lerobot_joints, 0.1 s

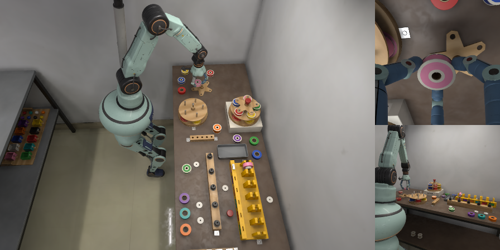R joints -20 16 121 -5 35 -31, 365 137 111, 0 0 -100, 58 82 0, 45, tips 0 -32 146, 26 15 146, -26 15 146. Torso joints 270. Base. Camera 242 -947 1290, 3 54 -84, 100 -5 0
{"j1.pos": -20.0, "j2.pos": 15.8, "j3.pos": 121.2, "j4.pos": -5.2, "j5.pos": 35.3, "j6.pos": -30.8, "grip.pos": 32, "thumb_x.pos": 0.0, "thumb_y.pos": -31.7, "thumb_z.pos": 146.0, "index_x.pos": 26.0, "index_y.pos": 15.2, "index_z.pos": 146.2, "middle_x.pos": -26.3, "middle_y.pos": 15.1, "middle_z.pos": 146.2, "t1.pos": 270.1, "forward.pos": 0.0, "left.pos": 0.0, "turn_left.pos": 0.0}

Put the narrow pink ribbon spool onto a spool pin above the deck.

{"j1.pos": -13.9, "j2.pos": 12.0, "j3.pos": 124.3, "j4.pos": -4.2, "j5.pos": 36.4, "j6.pos": -33.2, "grip.pos": 22, "thumb_x.pos": 0.0, "thumb_y.pos": -19.6, "thumb_z.pos": 141.7, "index_x.pos": 10.0, "index_y.pos": 6.5, "index_z.pos": 139.7, "middle_x.pos": -10.3, "middle_y.pos": 5.5, "middle_z.pos": 139.7, "t1.pos": 270.1, "forward.pos": 0.1, "left.pos": 0.0, "turn_left.pos": 0.0}
